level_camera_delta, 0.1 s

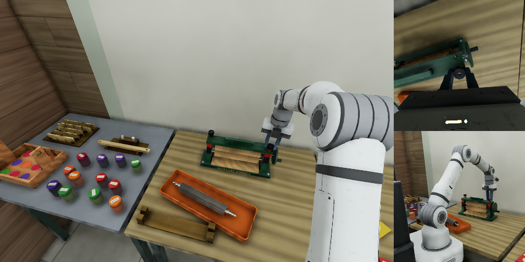R 325 548 572, 0 100 0, 90 0 -43, 28. Camera 728, 0 63 77, 100 0 0

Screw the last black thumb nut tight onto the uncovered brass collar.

R500500500500504500490
